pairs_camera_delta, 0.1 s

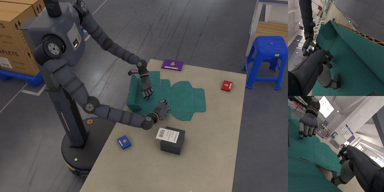R 123 89 1599, 44 23 87, 33 -94 8, 32, tips 12 14 108, 15 80 110, 6 43 74, -10 40 66, -22 39 60. L 37 5 1773, 43 75 50, 19 -62 76, 26, tips 10 -18 106, 17 -75 108, 6 -43 74, -10 -40 66, -22 -39 60. Base. Camera 1264, -7 -70 -71

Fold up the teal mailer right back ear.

R: position x=+4 y=-19 z=+20 rotation rx=-3.7 ry=-4.3 rz=-2.5 grip=-1 thumb thumb_x=+4 thumb_y=-1 thumb_z=+2 index index_x=+1 index_y=-4 index_z=-2 middle middle_x=+0 middle_y=+0 middle_z=+0 ring ring_x=+0 ring_y=+0 ring_z=+0 little little_x=+0 little_y=+0 little_z=+0 | L: position x=+1 y=+11 z=+19 rotation rx=-1.4 ry=-0.8 rz=+1.6 grip=+6 thumb thumb_x=+5 thumb_y=+7 thumb_z=+1 index index_x=+0 index_y=+0 index_z=+0 middle middle_x=+0 middle_y=+0 middle_z=+0 ring ring_x=+0 ring_y=+0 ring_z=-1 little little_x=+0 little_y=+0 little_z=+0 | base forward=+0 left=+0 turn_left=+0.1
